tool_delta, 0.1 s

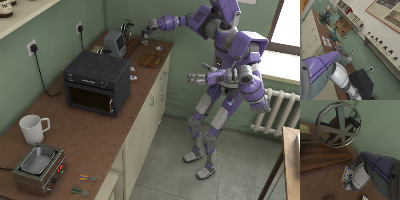R 6 1131 2114, -4 100 -1, -36 0 93, 25, tips 15 18 124, 14 71 125, 6 44 63, -10 42 57. L 266 784 1196, -70 17 70, 69 -11 72, 96, tips 15 12 123, 21 -106 124, 4 -106 125, -13 -107 122. Base. Camera 1205, 3 63 77, 100 -4 0

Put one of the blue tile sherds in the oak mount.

R513490493502501480485t501518496i503481495m500500499r500500500 L500500500 B500500500
